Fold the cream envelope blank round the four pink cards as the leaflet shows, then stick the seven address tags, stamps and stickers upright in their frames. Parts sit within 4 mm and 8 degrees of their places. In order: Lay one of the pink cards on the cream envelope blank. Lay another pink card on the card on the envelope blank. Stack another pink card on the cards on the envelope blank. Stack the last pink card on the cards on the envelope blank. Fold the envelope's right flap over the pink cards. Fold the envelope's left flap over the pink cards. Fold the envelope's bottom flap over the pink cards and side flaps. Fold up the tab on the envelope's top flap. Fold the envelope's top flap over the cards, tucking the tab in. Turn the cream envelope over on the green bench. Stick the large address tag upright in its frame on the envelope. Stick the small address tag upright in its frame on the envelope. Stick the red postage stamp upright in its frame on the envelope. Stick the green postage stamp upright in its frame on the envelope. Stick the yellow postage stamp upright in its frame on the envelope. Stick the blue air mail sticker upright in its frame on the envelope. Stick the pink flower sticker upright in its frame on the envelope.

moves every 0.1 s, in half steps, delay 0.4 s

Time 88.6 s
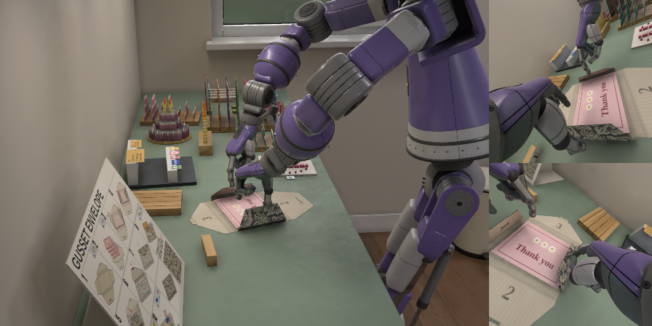C522 R501670643532595497413529460000t533578594i529610621m505540564r490538559e548575701 L502668594491599509576513436046t515495624i515411625m506456574r490460566e541575518

R506528492493508499500e508520493 L470514545488506493500
R504520495497504500500e502510491 L474516543480500490500
R501510496 L479522537477498487500
L485528526479498488500
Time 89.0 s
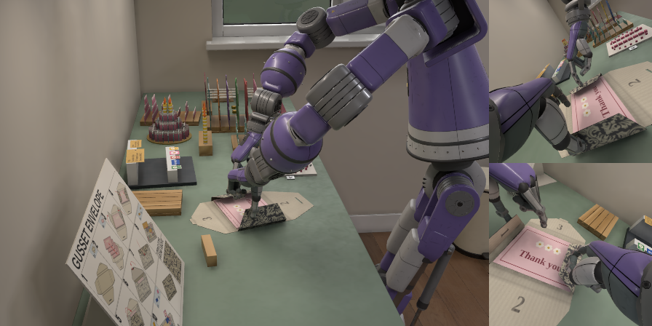C522 R504674638530595487408525469000t533578594i529610621m505540564r490538559e550580701 L497671598489598519550522416047t515495624i515411625m506456574r490460566e541580520

Ri499500501 L489528517483500492500
R502504501 L494524511489500494500
R502502501502498497500i499501500 L498518506
R501494498506498495500 L498512503498500499500
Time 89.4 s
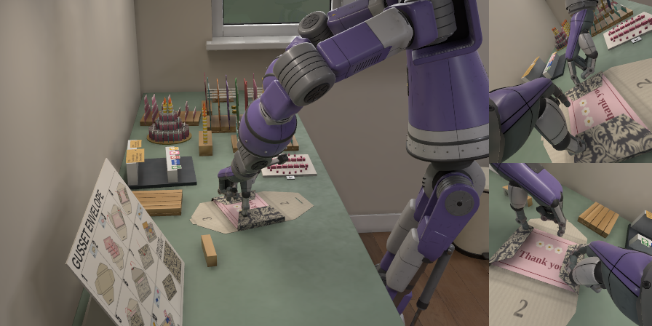C522 R505678637528594482407523472000t533578594i529609621m505540564r490538559e551582700 L492676607497600506549506413047t515496624i515411625m506456574r490460566e526574537

R500482497512498491500i499502499 L500510500
R498476496512498491500i499500500 L501510498
R497478498511498493500i500499500
R500488497 Lt499497501
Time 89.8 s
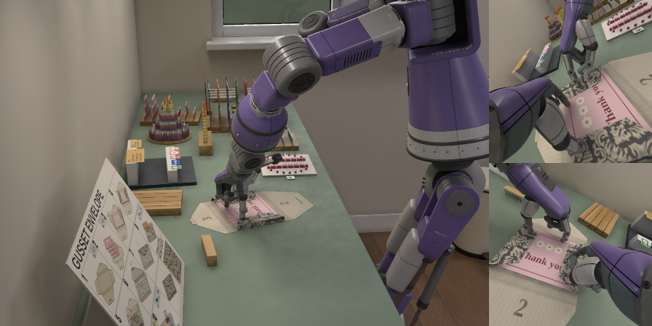C522 R505678637529594483407523471000t533578594i529610622m505540564r490538559e551582700 L490680609501600499550499413048t515497624i515411625m506456574r490460566e521572548

Ri501500500 Lt498497501
Lt498496501
R497500500
hold
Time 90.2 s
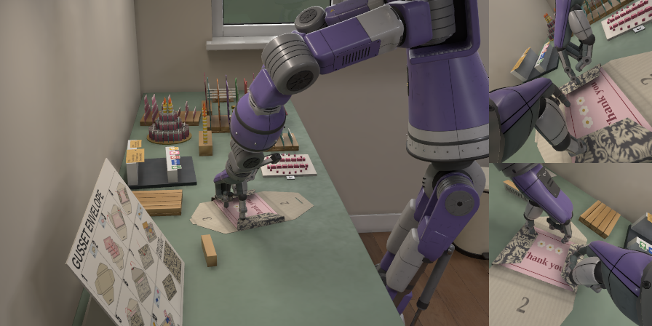C522 R505673637533594491409530472000t533578594i528610621m505540564r490538559e549579698 L490680609502600498550497413049t516498624i515411625m506456574r490460566e521571550

R496498499505500497500 Lt498495500
R494492501510500490500
R493482499518498481500 L501512498
R490472500526498470500
R504466498526506467500 Lt497494500
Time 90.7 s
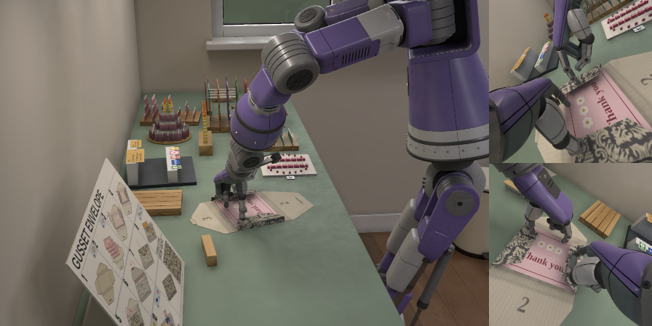C522 R505673637534594491409530472000t533578594i529610621m505540564r490538559e548578698 L490680609502600498550497413049t516497625i515411625m506456574r490460566e520571550

R530468498522518472500 L502512497
R562474502515534481500e502484517 Li499499500
R587480502507548491500e515486552
R597486502502556497500e520488562 Lt497493500
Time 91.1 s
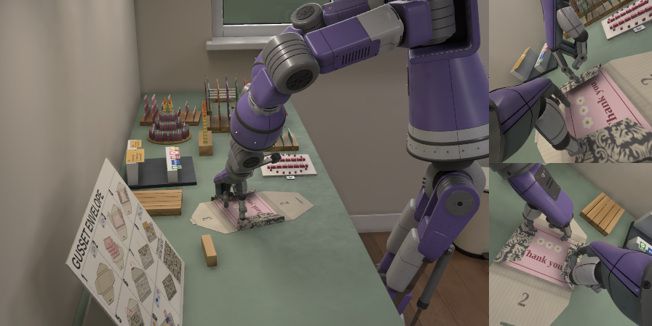C522 R504670637546589502414545476000t533578594i529610621m505540564r490538559e544575691 L490680609502600497550497413049t516497624i515411625m506456574r490460566e520571550

R595492495500558497500e521494552
R585498488498560499500e520506539 Li500500501
R578506482498560496500e519518528 L501512498t497493501
R574510479498562496500e518528519
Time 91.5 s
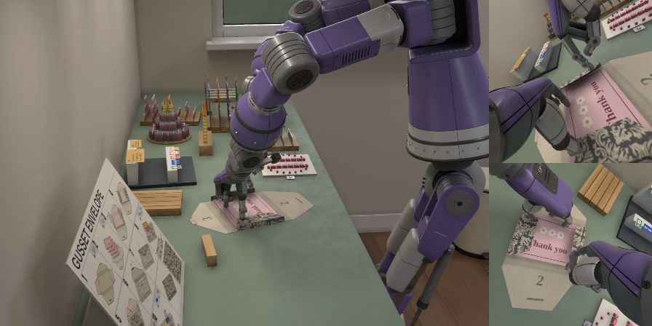C522 R517664637558581499419558501000t533578594i529610621m505540564r490538559e544572693 L490680609502600498550497413049t516497624i515410625m506456574r490460566e521571550

R573512478498562496500e519534515 Li501500500
R566514478498560496500e521540509
R558520477498560496500e523546503 Lt496494500
R538526477498552499500
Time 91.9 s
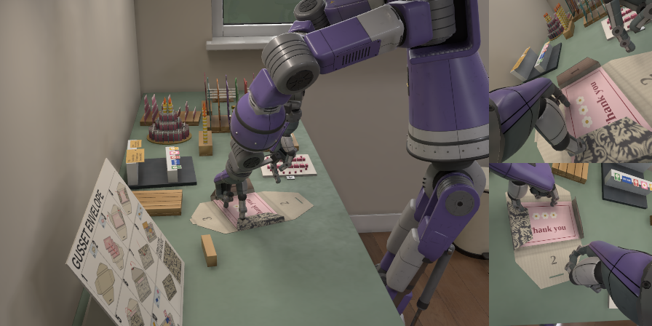C522 R536663635553581474427559534000t533578594i529610621m505540564r490538559e548572702 L490680609502600498550497413047t515496624i514411626m506456574r490460566e521571550

R518534481500540500500
R503528487501524498500
Lt496495500
R496502499500502500500
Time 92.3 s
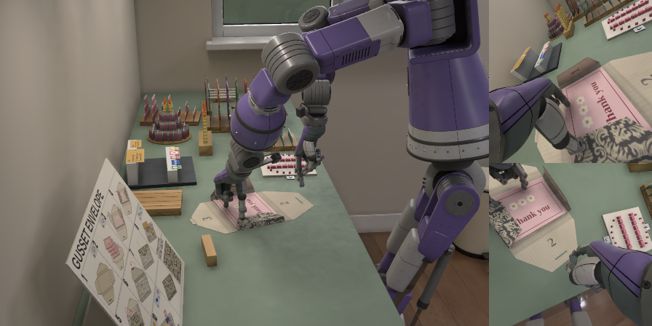C522 R549666629539579453449561561000t533578594i529610621m505540564r490538559e553581704 L490680609502600498550497413047t516495625i515411626m506456574r490460566e521571550

Li500501499
Lt497495500
R498504499
R498510499 L502514497
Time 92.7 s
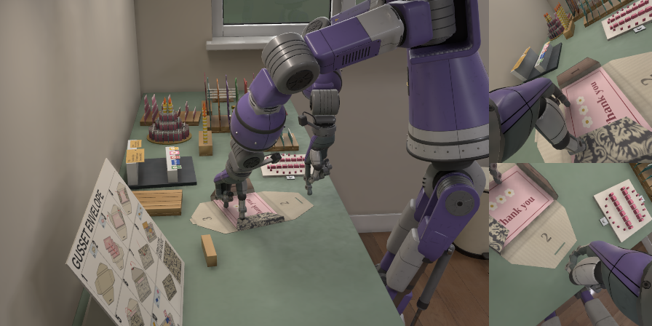C522 R551671626530579446462561569000t533578594i529610621m505540564r490538559e555587702 L490680609502600498550497413047t516495625i515410626m506456574r490460566e521571550

R494512498 L502514497t498498500i500500501
R490512497
R487506495 Lt498499500i500500501
R487498495
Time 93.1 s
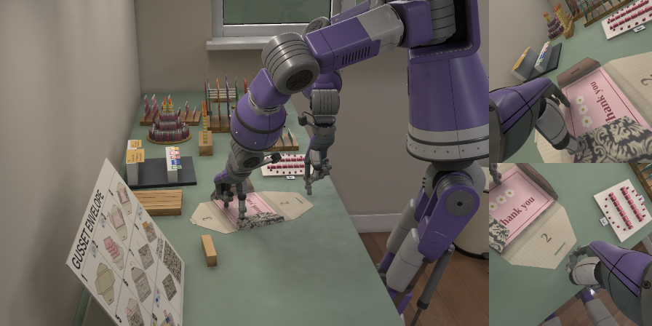C522 R551671626529579446463561570000t533578594i529610621m505540564r490538559e555587702 L490680609502600498550497413045t516493624i515411625m506456574r490460566e521571550

R488488496 Lt499500500i500499500
R490478497i501500500
R490468497e489478504 Lt500501500i500498500
R487462495i503500500e488474503
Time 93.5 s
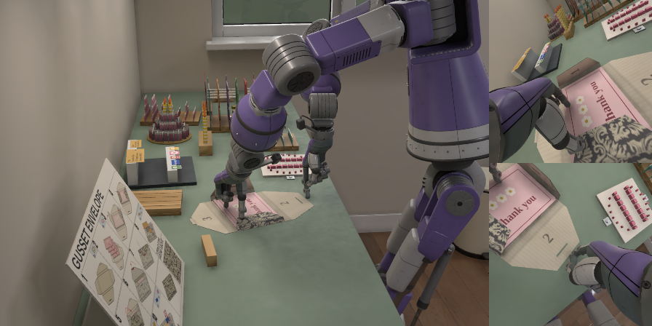C522 R550673625529579446462561569000t533578594i529610621m505540564r490538559e555588701 L490680609501600498550498413045t516493624i515412626m506456574r490460566e521572549

R483458492e486474502
R477454490i504501499e487472500 Lt501502501
R470452487e484472498 Li500497500
R462452483i505502499e483470492
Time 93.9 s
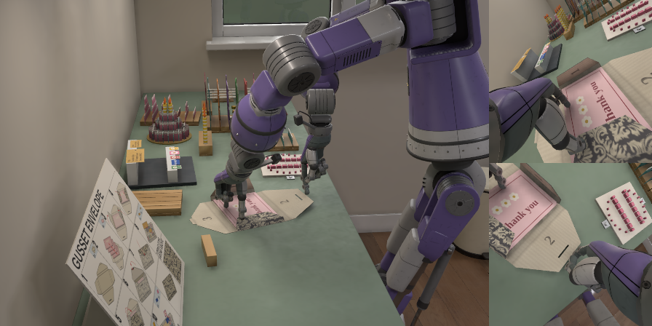C522 R548669625529579446463561570000t533578594i526609622m505540564r490538559e553586701 L490680609501600499550498413045t516494624i515412626m506456574r490460566e521572549

R464454485i506502499e485472493 L504516495500500500500t501503500i500500499
R468454485e488472496
R487464497500488503500i506502499e492476501
R513478513503474505500i500501500e495478509 Lt501503499i500501500
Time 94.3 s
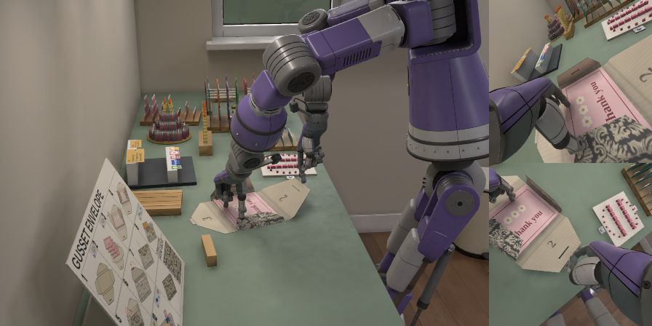C522 R545660624529579446463561570000t533578594i525609622m505540564r490538559e550580701 L490680609501600498550498413046t516494625i515410626m506456574r490460566e521572549

R533496523508460509500i498500501e499482512 Lt501503500
R538510530511450511500i497499501e499486507 Lt501504500
R538516530513444513500e499488504 Li500501501
R539520531512442514500i499499500e498490503 L506514495
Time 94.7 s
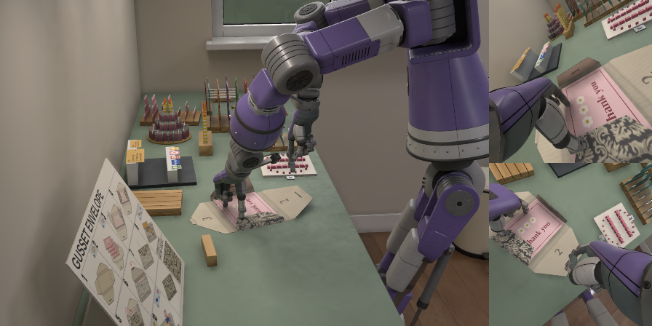C522 R539651621530580447461561569000t533578594i532610621m505540564r490538559e548575699 L490680609501600498550497413047t517495625i515410625m506456574r490460566e521572550

R535524530510442516500e499494502 Li500501501
R529528531511444519500e502498504
R522532530507448523500e510510510 Li500501500
R517540531503448528500e529538528 Lt500505500
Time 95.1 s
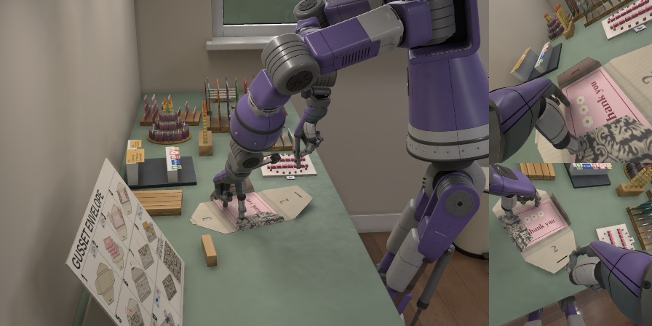C522 R547652628538585465435552555000t533578594i529610622m505540564r490538559e548571701 L490680609501600498550497413047t517495625i515410625m506456574r490460566e521572550

R513546533504448531500e551560548
R511546534503450532500e567564557 Lt500505499
R510546533500450533500e579558562 Li500501500
R508548532500450533500e590554563 Li500501500
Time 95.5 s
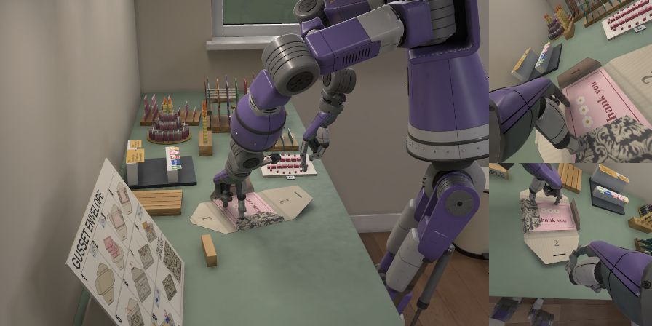C522 R554658635535593487411538527000t533578594i529610621m505540564r490538559e548571702 L490680609501600498550498413047t517495625i515410626m506456574r490460566e521572550

R503550532497454536500e602546562 Lt501505500
R497554530492458539500e611540556
R491554528486460540500e610536545
R489556527484462540500
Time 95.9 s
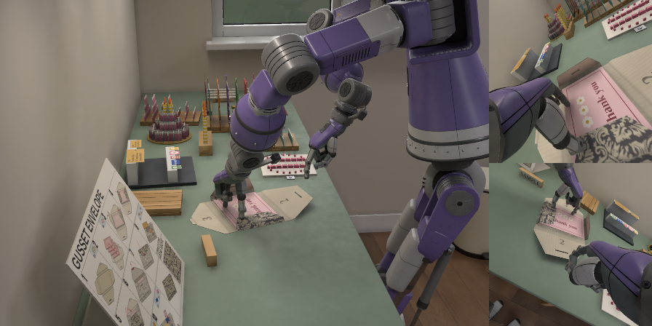C522 R556668642517599498402516491000t533578594i529610621m505540564r490538559e561583713 L490680609501600498550498413047t517495624i515410625m506456574r490460566e521572550

R491548521484470533500
R493534515487480523500
R494518508493488512500 Li501502500
hold
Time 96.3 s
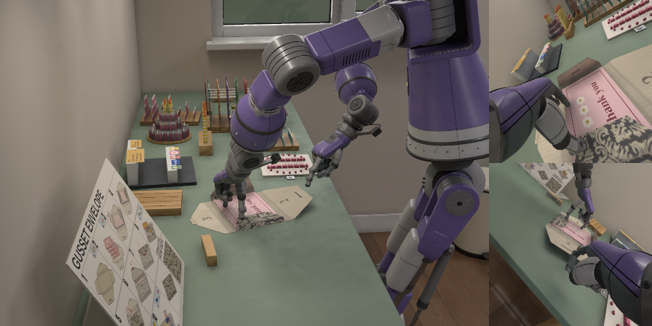C522 R554678648490599495409489460000t533578594i529610621m505540564r490538559e582592725 L490680609501600498550498413047t517496624i515411625m506456574r490460566e521572550

R497502500
hold
hold
hold
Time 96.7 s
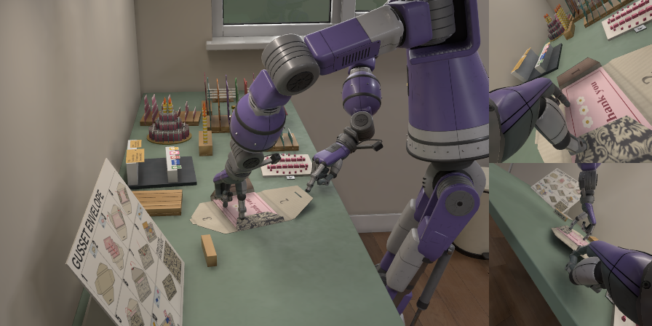C522 R553685651475595484420470448000t533578594i529610621m505540564r490538559e591596727 L490680609501600498550498413047t517496624i515411625m506456574r490460566e521572550

hold
R500500497
hold
R498500499
Li500502501
hold
R497496500501502498500
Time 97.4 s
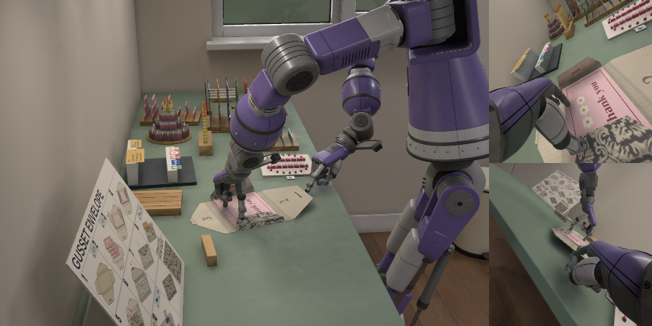C522 R552686651474595483421469447000t533578594i529610621m505540564r490538559e591596727 L490680609501600498550498413047t517496624i515411625m506456574r490460566e521572550

R491478505503508492500
R481458511507514488500 Li500501500
R459442514509520479500e457452512
R437440509511524470500e430442501 Lt501504499
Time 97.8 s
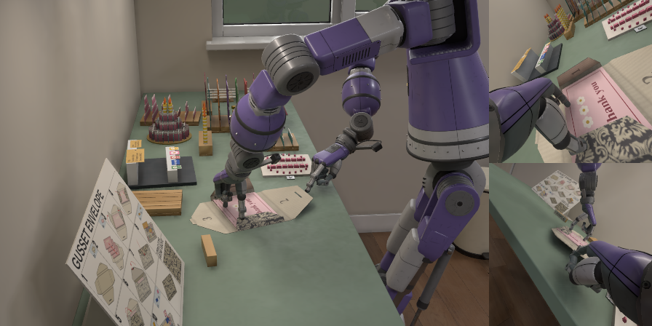C522 R552686651474595483421469448000t533578594i529610621m505540564r490538559e591596726 L490680609501600498550498413047t517496624i515411626m506456574r490460566e521572550

R412450500510526467500e410444483
R397462493506528467500e399446464 Li500501500
R391472491505528468500e397444453 Lt501503500
R386472490505528468500e399438441
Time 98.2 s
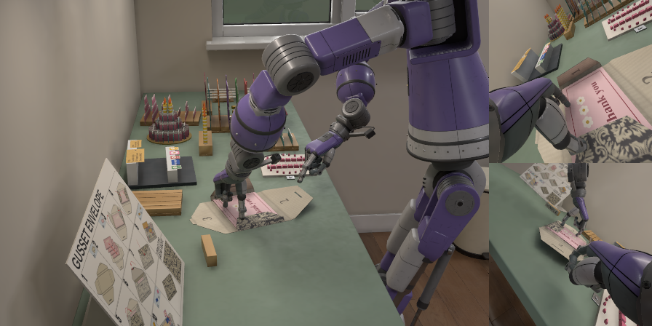C522 R548678653482598489414479454000t533578594i529610621m505540564r490538559e587590729 L490680609501600498550498413047t517496624i515411626m506456574r490460566e521572549

R393480485503522470500e409444434 Lt501502500
R402488479501518473500e423454430
R418504474497510478500e439476432
R432512467495504484500e458500440 Lt501501501i500502500
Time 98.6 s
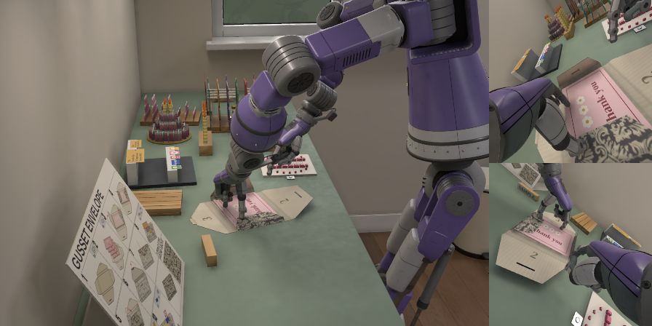C522 R526669653506600496404504473000t533578594i529610621m505540564r490538559e568578723 L490680609501600499550498413048t517496624i515410626m506456574r490460566e521572549

R463516463e479524458
R486516459
R505522464 Lt501501500
R511526466
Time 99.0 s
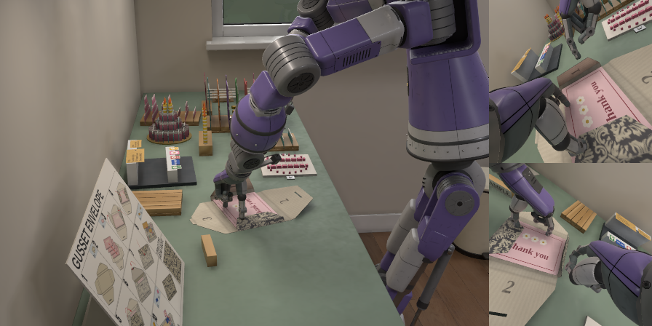C522 R507668648523597495404522483000t533578594i529610621m505540564r490538559e551569708 L490680609501600499550499413048t517496624i515410625m506456574r490460566e521572549

R510530475
R506530482
R505526491
R502520497
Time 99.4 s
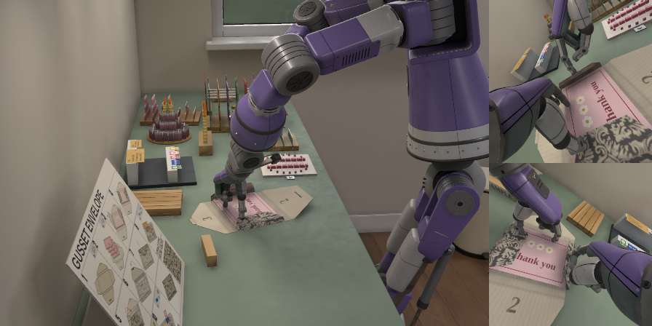C522 R505671641525597494404524483000t533578594i529610621m505540564r490538559e548574700 L490680609501600498550498413047t517495624i515410625m506456574r490460566e521572550

R499508502 Li501503500
R499496507
R505476509
R520458510500498503500e507468533
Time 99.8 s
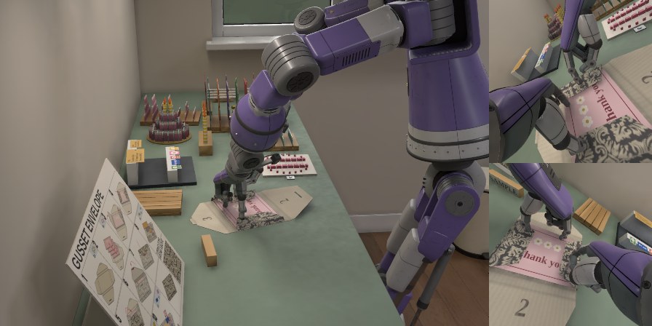C522 R507677637525597494404524483000t533578594i529610621m505540564r490538559e548579697 L490680609501600498550498413047t517495624i515410625m506456574r490460566e521572550

R548462520500490513500
R576476529500484523500
R596492537498482529500
R604498538498478532500e590536586
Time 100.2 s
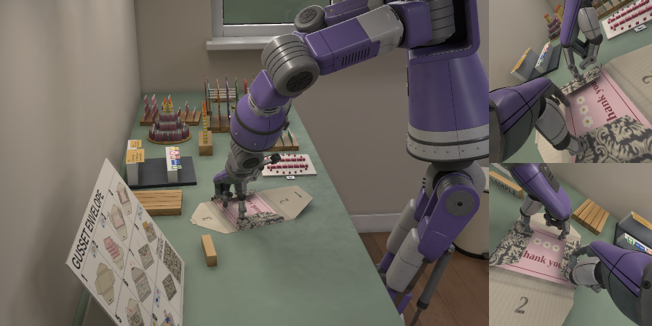C522 R507674638524597494404523483000t533578594i529610621m505540564r490538559e548578699 L490680609501600498550498413048t518496624i515410625m506456574r490460566e521572550

R605510534495476532500e597538573 Li500503501
R608524531494474531500e609542565
R604536526492472529500e613542550
R600546522491472528500e611542536
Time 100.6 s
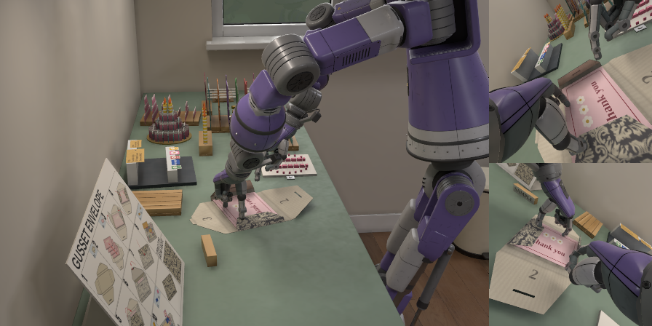C522 R523669645508600495404506472000t533578594i529610621m505540564r490538559e558578713 L490680609501600498550498413047t518495624i515411625m506456574r490460566e521572550

R573554514492478524500e587544515
R549560505494484521500e561544497 Lt501500500
R522550497496490515500e533538487
R508534496495496509500e513526487
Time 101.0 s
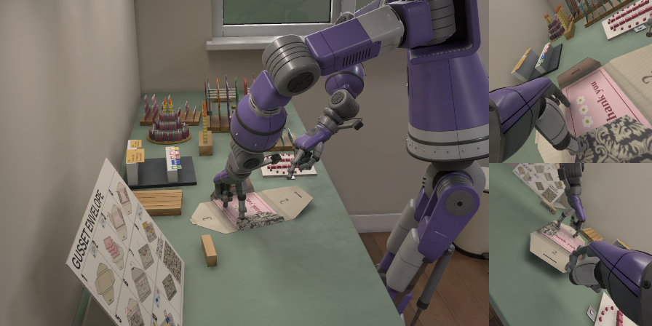C522 R544674650487599490412483455000t533578594i529610621m505540564r490538559e580586727 L490680609501600498550498413047t517495624i515411626m506456574r490460566e521572549

R501518498498498503500e503514492 Lt501500501
Li501502500
R497500500
hold
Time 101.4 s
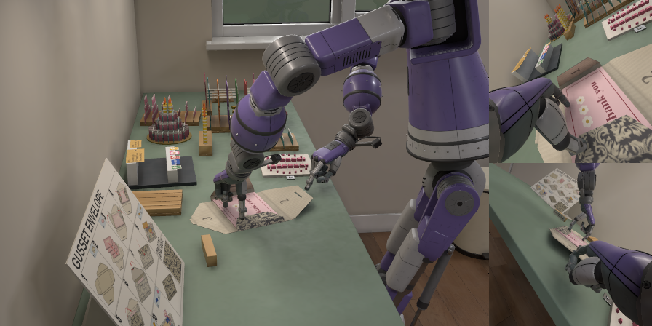C522 R552684651475595484420470448000t533578594i529610621m505540564r490538559e594595728 L490680609501600499550499413047t517495624i515411626m506456574r490460566e521572549

R497494500501502498500
R489476507504508495500 Lt500501500
R479458511506514489500
R456444511508522483500
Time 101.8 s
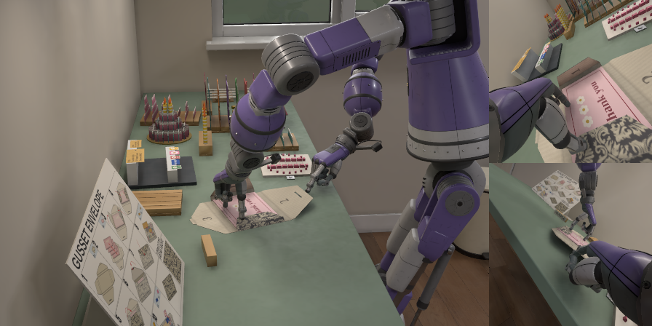C522 R552686651475595483421469448000t533578594i529610621m505540564r490538559e594597727 L490680609501600498550498413047t518495625i515411625m506456574r490460566e521572550

R434444510508526481500e443460501 Li500502500
R412456500504528478500e423464485
R397470493502528478500e414472471 Lt500502499
R389476489502530478500e411474461
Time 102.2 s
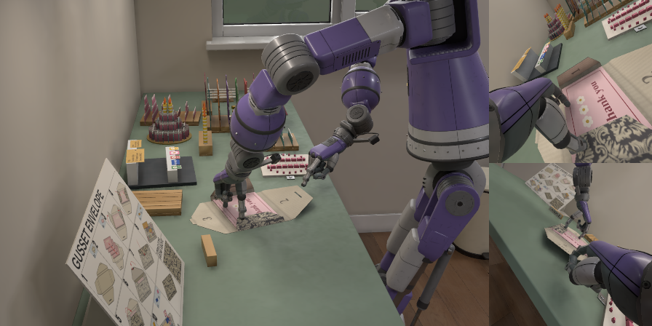C522 R550681653477596486417473451000t533578594i529610621m505540564r490538559e593594729 L490680609501600498550498413047t518495625i515411625m506456574r490460566e521572550

R390480488502528481500e413474455
R397488483501522486500e424480451
R408500479501516488500e435488447
R424512471501510493500e449500445 Lt501501501
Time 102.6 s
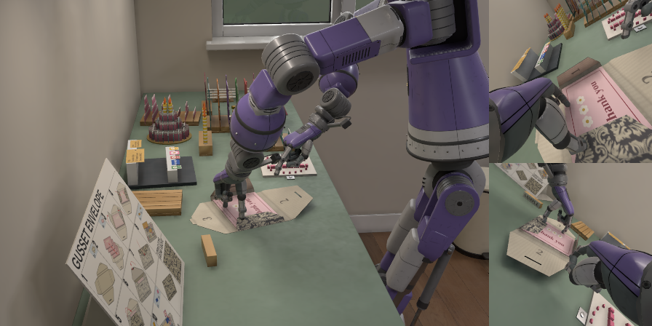C522 R531671653491599493405489470000t533578594i529610621m505540564r490538559e579586726 L490680609501600498550498413047t517495624i515411625m506456574r490460566e521572550

R443518466e462510448
R471522462e476518459
R492520461
R507522462 Li501502501
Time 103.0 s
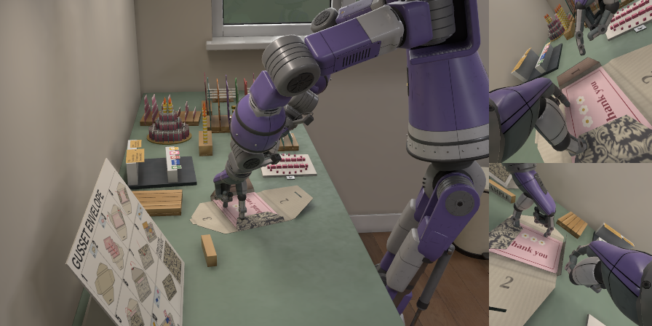C522 R510670649500600495401500485000t533578594i529610621m505540564r490538559e563582716 L490680609501600498550498413047t517496624i515411625m506456574r490460566e521572549

R510524465
R511528473
R508530481 L506514495503502500500
R505526491 L509510495508502503500i500502500
